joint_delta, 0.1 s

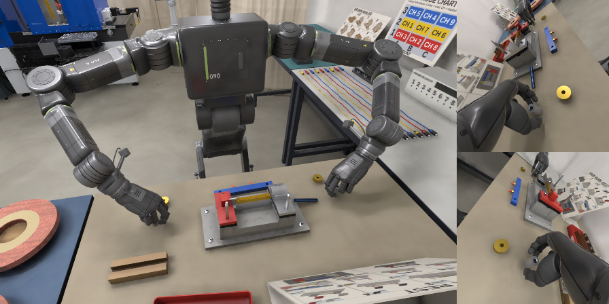R joints 75 69 -100 98 114 -42 -58, 411 -286 28, 0 0 -100, 34 94 0, 31, tips 15 24 124, 24 70 125, 6 70 125, -10 40 66, -21 39 59. L joints 69 69 -92 97 113 -45 -58, 411 293 29, -1 0 -100, -35 94 0, 31, tips 15 -24 124, 24 -70 125, 6 -70 126, -10 -40 66, -22 -39 59. Torso joints 381. Base. Camera 895 -127 638, -77 11 -63, 17 98 -3

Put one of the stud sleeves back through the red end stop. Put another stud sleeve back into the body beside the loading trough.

R500500500500500500501489t500508500i500493500m500492500l501500500 L500500500501500500501488t500492500i500509500m500509500r500500500l501499500
